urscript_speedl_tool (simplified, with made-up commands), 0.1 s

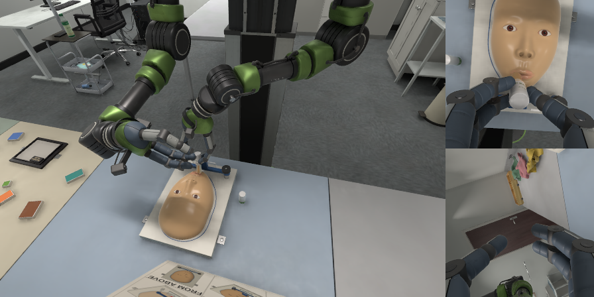R -92 328 297, 94 20 -28, -13 96 26, 30, tips 0 -24 145, 12 23 147, -12 23 147. L -100 486 432, -10 95 -28, -96 -3 27, 10, tips 0 14 145, 12 -14 146, -12 -11 146. Base. Camera 1425, -3 72 69, 100 5 0

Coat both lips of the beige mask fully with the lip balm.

right: speedl(in_tool([0.000, 0.000, 0.000, 0.00, 0.00, 0.00]), a=5)
right: rq_move(195)
right: set_thumb([0.000, 0.000, 0.000])
right: set_index([0.000, 0.000, 0.000])
right: set_middle([0.000, 0.000, 0.000])
left: speedl(in_tool([-0.003, 0.066, 0.010, 0.28, 0.00, 0.10]), a=5)
left: rq_move(255)
left: set_thumb([0.000, 0.000, 0.000])
left: set_index([0.000, 0.000, 0.000])
left: set_middle([0.000, 0.000, 0.000])
set_base([0.000, 0.000, 0.00])
